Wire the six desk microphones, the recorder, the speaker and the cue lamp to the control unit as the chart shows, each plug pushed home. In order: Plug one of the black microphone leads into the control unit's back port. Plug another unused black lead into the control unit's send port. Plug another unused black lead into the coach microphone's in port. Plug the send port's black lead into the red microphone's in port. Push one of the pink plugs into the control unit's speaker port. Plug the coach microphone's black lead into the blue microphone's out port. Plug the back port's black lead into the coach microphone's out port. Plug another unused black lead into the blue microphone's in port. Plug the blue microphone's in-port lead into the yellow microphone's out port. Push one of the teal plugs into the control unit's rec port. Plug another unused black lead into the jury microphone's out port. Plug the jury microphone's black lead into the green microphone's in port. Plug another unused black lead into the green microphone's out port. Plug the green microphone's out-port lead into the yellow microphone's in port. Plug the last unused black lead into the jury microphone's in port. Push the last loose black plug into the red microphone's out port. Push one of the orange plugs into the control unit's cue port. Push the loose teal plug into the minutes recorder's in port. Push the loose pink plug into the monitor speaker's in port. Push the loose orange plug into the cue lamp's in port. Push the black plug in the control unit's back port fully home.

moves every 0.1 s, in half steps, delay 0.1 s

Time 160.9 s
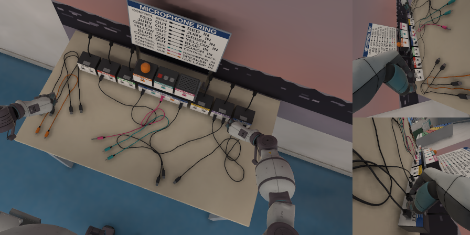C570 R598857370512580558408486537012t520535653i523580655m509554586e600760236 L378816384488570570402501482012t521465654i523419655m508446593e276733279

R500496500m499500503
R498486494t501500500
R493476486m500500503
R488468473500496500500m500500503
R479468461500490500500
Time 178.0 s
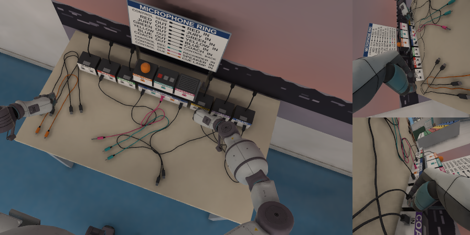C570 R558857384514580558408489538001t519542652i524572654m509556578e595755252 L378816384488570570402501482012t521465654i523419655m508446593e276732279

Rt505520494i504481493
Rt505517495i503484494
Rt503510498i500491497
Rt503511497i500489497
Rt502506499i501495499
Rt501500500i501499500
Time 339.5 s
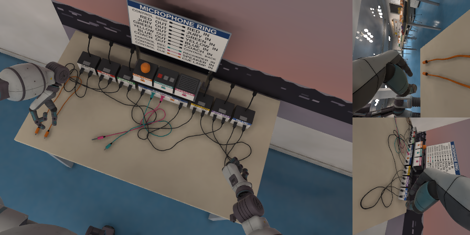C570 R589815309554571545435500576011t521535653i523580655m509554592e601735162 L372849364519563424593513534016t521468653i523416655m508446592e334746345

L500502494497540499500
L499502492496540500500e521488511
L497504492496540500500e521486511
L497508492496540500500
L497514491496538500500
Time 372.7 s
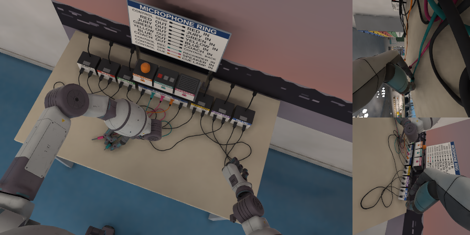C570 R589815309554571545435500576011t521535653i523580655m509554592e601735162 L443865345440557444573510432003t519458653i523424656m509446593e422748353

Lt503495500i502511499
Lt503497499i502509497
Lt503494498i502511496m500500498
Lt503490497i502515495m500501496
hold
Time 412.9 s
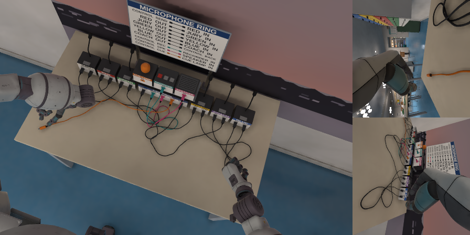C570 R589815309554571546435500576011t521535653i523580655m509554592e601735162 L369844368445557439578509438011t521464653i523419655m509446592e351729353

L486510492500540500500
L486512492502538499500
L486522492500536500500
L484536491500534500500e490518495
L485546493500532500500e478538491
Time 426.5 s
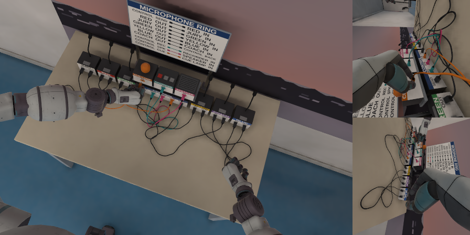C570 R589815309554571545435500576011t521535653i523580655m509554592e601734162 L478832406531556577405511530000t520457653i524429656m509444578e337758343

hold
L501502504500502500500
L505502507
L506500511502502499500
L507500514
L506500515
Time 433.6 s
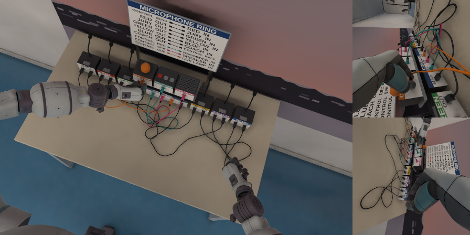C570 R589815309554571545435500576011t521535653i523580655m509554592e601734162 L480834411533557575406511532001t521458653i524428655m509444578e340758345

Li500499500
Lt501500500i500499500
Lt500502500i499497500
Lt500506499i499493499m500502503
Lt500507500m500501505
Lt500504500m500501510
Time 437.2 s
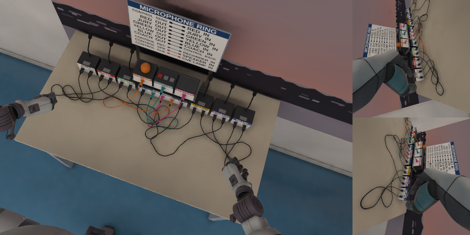C570 R589815309554571545435500576011t521535653i523580655m509554592e601735162 L378815384487570570402500483012t521465653i523420654m509446593e276731280

hold
R493506511502496499500
R486514524503492497500
R474526546505488496500
R465536562507484495500e524478589
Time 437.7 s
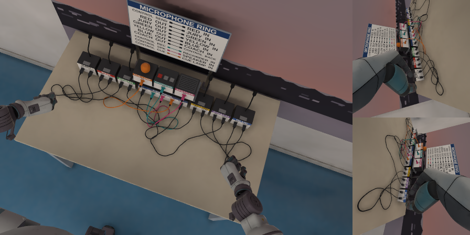C570 R586817314553569550432500573011t521535653i523580655m509554592e604732169 L378815384487570570402500483012t521465653i523420654m509446593e276731280

R459546573509480495500e523490604
R452550579511478494500
R448550585512476493500
R447556581511476494500
R454548579513476495500
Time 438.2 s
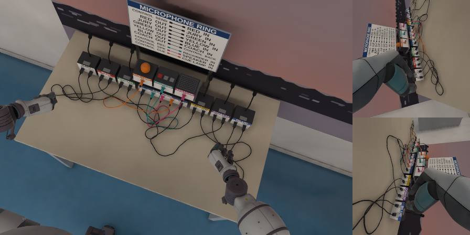C570 R574830335546561564419498559011t521535653i523580655m509554592e608735196 L378815384487571570402499483012t521465653i523420654m509446593e276730280

R457544580513478495500
R459544575511478496500
R460538570512480498500e486576550
R462536565512482498500e482582539
R460532564509484497500e478588534
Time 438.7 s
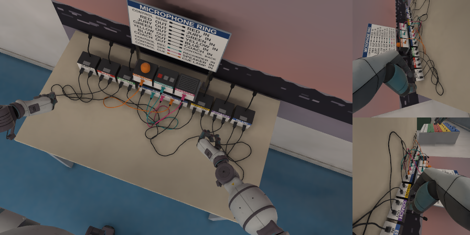C570 R562840355534553578410495543011t521535653i523580655m509554592e606753211 L378815384487570570402499483012t521465653i523420654m509446593e276730280

R460528559509486497500e474590527
R459522556508488499500
R459520551508490499500
R457520550508490499500
R457520550508490499500
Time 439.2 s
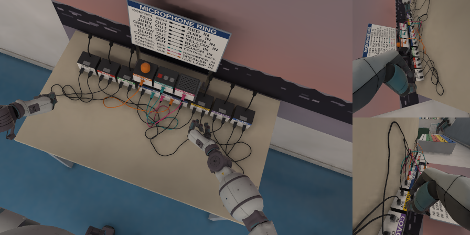C570 R551847369526547584405494532011t521535653i523580655m509554592e598776218 L378815384487570570402500483012t521465653i523420654m509446593e276730280

R457518552506490500500
R459520551506490500500
R460520549506490498500
R460518542506492498500
R464510537
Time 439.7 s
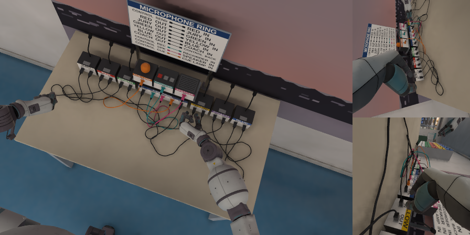C570 R540851382518543589403493523011t521535653i523580655m509554592e585795226 L378815384487570570402500483012t521465653i523420654m509446593e276731280

R466510530503498501500
R468506524
R472506521
R473504520
R475506518
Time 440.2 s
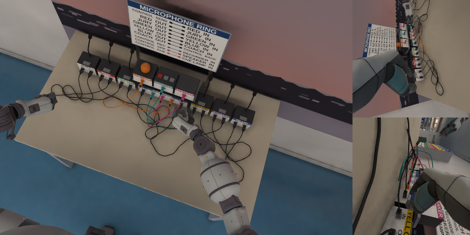C570 R532853389517542589403493522011t521535653i523580655m509554592e581798233 L378815384487570570402500483012t521465653i523420654m509446593e276730280

R480504514
R486502509
hold
R498500501
Rm500501501
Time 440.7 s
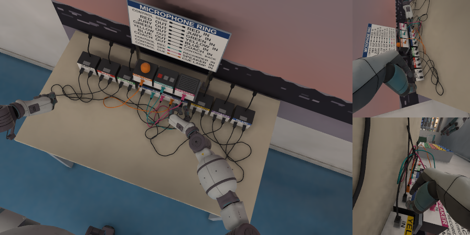C570 R529854391517542589403493522011t521535653i523580655m509554592e581797236 L378815384487570570402500483012t521465653i523420654m509446593e276731280

hold
hold
R499508503
R500514504t500503499i500496499m500500499
R500522506t500501500i500499500m500499500
R500520506t500502500i500498500m500500499
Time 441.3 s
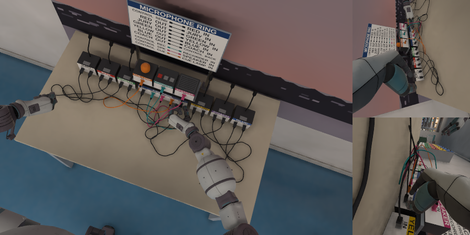C570 R529856392517542589403493522009t522537652i524578654m509554593e578800236 L378815384487570570402500483012t521465653i523420654m509446593e276730280

R500516504t501507499i501493499m500500497
Rt500499500i500501500m499500500
R500502500t499498501m500500501
Rt499496501i499505501m500500502
Ri500502500
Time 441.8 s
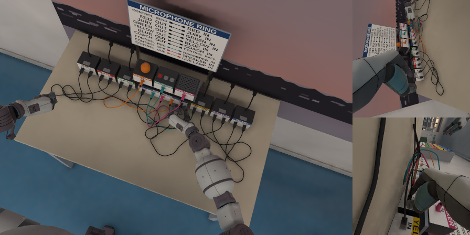C570 R529858392517542589403493522010t521537653i523579655m508555593e576803236 L378815384487570570402500483012t521465653i523420654m509446593e276730280

hold
Rt500503500i500498500
Rt500506500i500497500
Ri500496500
Rt500505500i500496500
Rt500499500i500496500
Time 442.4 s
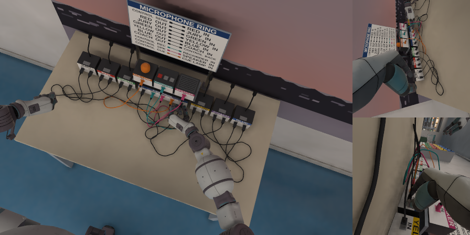C570 R529858392517542589403493522004t521541654i524576655m508554593e576803236 L378815384487570570402500483012t521465653i523420654m509446593e276730280

Rt500501500i500499500
Rt501514496i502488496m500500498
Rt503527491i504476491m500499496
Rt504534486i506468486
Ri506469486m500500496
Rt504534486m500500496
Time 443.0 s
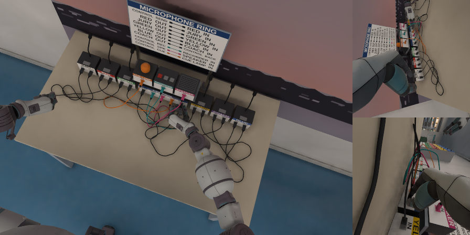C570 R529858393517542589403493522000t521543653i524573654m508554589e576803236 L378815384487570570402500483012t521465653i523420654m509446593e276730280

Rm500500496
Ri506469486m500500496
hold
R501500504m500500496
R500502506
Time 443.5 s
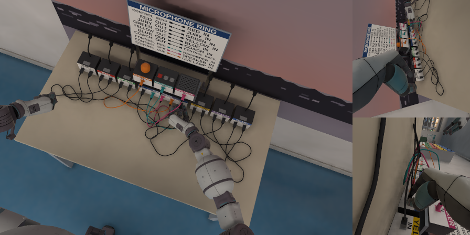C570 R529858393517542589403493522000t521543653i524573654m509554583e576803236 L378815384487570570402500483012t521465653i523420654m509446593e276730280

R502502510m500500497
R503502514m500501498
R506500517
R506502517
R506502517
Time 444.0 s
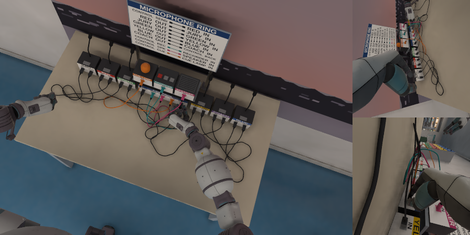C570 R529858393517542589403493522000t521544653i524573654m509555579e576803237 L378815384487570570402500483012t521465653i523420654m509446593e276731280

hold
hold
R504502511t504529489i505473489m500501499
R502500506t503526490i504475490
R498500501t503524491i504477491
R496500495t503522492i504479492
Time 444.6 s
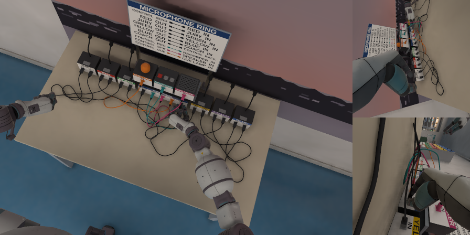C570 R529858393517542589403493522001t521544653i524573655m509556579e576803236 L378815384487570570402500483012t521465653i523420654m509446593e276730280

Rt503521493i504480493
Rt502521493i503481493
Rt502520493
Ri502482493
R500500500t503520494i503482494
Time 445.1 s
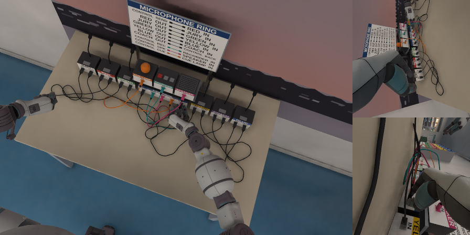C570 R529858393517542589403493522001t521543653i524574655m509556579e576803236 L378815384487570570402500483012t521465653i523420654m509446593e276730280

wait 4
Rt502519494
R499500498t502511496i502489496m500500502
R499500496t501499499i500500499m500499506
Rt501493500i499506500m500498512
Rt501493500i499507500m500499510
Rt501493500m500500506
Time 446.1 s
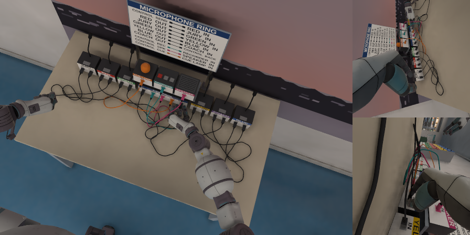C570 R529858392517542589403493522007t521539653i523578655m509554588e576803236 L378815384487570570402500483012t521465653i523420654m509446593e276731280

Rt500498500i500502500m500500503
Rm500500502
R501500502i500499500
hold
R500494500
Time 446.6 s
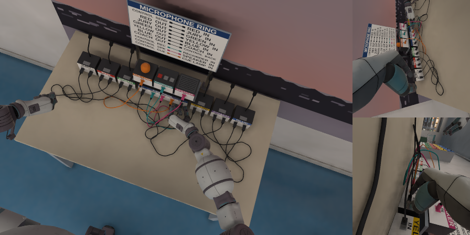C570 R529858392517542589403493522012t521535653i523581655m509554593e576803236 L378815384487570570402500483012t521465653i523420654m509446593e276730280

R499488496
R504480492
R515478482
R526478473
R539484467
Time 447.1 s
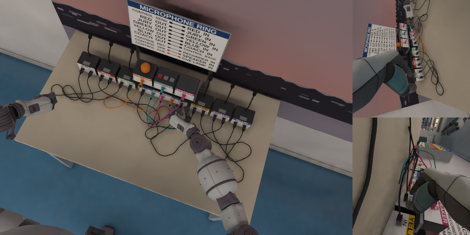C570 R532854389517542589403493522011t521535653i523580655m509554593e581798233 L378815384487570570402500483012t521465653i523420654m509446593e276730280

R544486463498500501500
R550484456497504499500
R552480449496508500500
R554478439494510500500
R555474435494512500500
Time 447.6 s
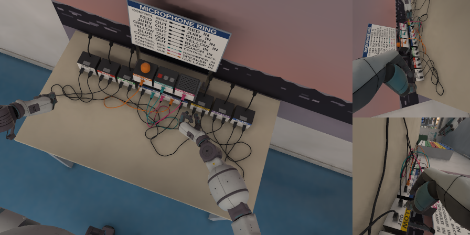C570 R545849376522544587404494527011t521535653i523580655m509554593e591787222 L378815384487570570402500483012t521465653i523420654m509446593e276730280

R555472435492512501500
R555472435492512501500
R554472433492514501500
R553472429491516503500
R554462427491518503500e530404453
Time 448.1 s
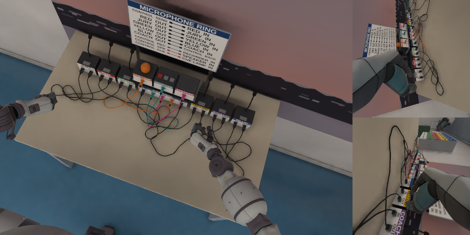C570 R559842358532550580408495540011t521535653i523580655m509554593e604760213 L378815384487570570402500483012t521465653i523420654m509446593e276731280

R552458421488518502500e524414442
R551452417486520503500e518420432
R547450414487522505500e510428424
R548446416487524505500e504432420
R548448416487524505500
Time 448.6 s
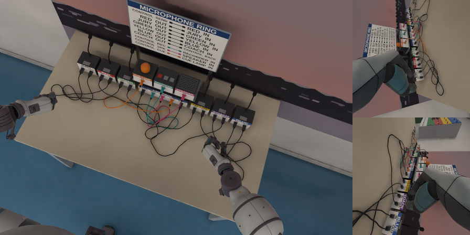C570 R573830336544560567418497557011t521535653i523580655m509554593e608740194 L378815384487570570402500483012t521465653i523420654m509446593e276730280

R550448416488524507500
R551448417488524507500 L500500500
R549448418488524507500
R543454425489520506500
R532464443491516505500
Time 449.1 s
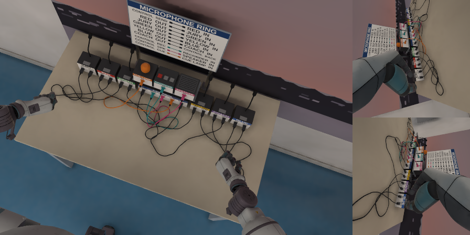C570 R586818314553569550431499573011t521535653i523580655m509554593e604732169 L378815384488570570401500483012t521465653i523420654m509446593e276730280

R523476464495510504500
R512486487498506501500
R506496498
hold
hold
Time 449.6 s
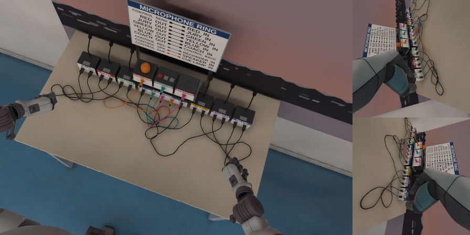C570 R589815309554571546435500576011t521535653i523580655m509554593e602731163 L378815384487570570402500483012t521465653i523420654m509446593e276730280

hold
hold
hold
hold
hold
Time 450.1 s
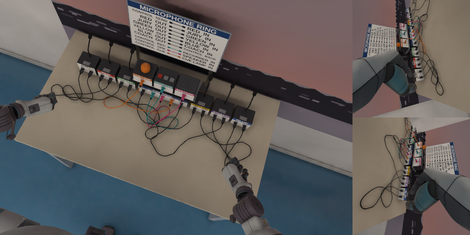C570 R589814309554570546435500576011t521535653i523580655m509554593e602731163 L378815384487570570402500483012t521465653i523420654m509446593e276730280

hold
hold
hold
hold
hold
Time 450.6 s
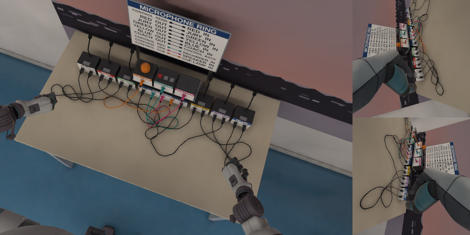C570 R589814309554570546435500576011t521535653i523580655m509554593e602731163 L378815384487570570402500483012t521465653i523420654m509446593e276730280

done
